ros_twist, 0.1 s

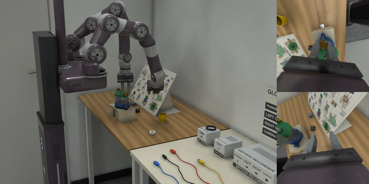R 466 -49 184, 26 72 -64, 94 -34 -1, 44. L 316 23 175, 0 -1 -100, -91 40 -1, 25. Base. Camera -436 -1794 803, 40 87 -30, 91 -42 0

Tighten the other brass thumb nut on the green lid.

right_twist: {linear: {x: 0.000, y: 0.000, z: 0.000}, angular: {x: 0.00, y: 0.00, z: 0.00}}
right_gripper: {position: 0.044}
left_twist: {linear: {x: -0.008, y: -0.008, z: 0.000}, angular: {x: 0.00, y: -0.01, z: -2.09}}
left_gripper: {position: 0.000}
cmd_vel: {linear: {x: 0.000, y: 0.000}, angular: {z: 0.00}}
